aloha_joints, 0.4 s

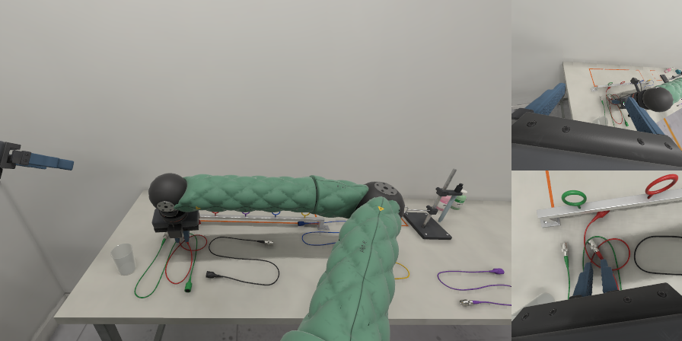R joints 93 39 -86 134 -101 92 88, 573 -47 42, 27 3 -96, 11 -99 0, 16. L joints 57 45 -10 144 77 -100 -127, 544 208 290, 67 -50 -56, -43 -87 25, 110. Torso joints 449. Camera 79 -223 554, 87 -5 -49, -3 -100 5
[0.991, 0.787, -0.177, 2.514, 1.352, -1.737, -2.211, 1.00, 1.619, 0.680, -1.508, 2.331, -1.760, 1.607, 1.533, 0.14, 0.449]

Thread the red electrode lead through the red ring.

[0.990, 0.787, -0.176, 2.514, 1.352, -1.736, -2.211, 1.00, 1.603, 0.708, -1.504, 2.319, -1.748, 1.562, 1.320, 0.14, 0.449]
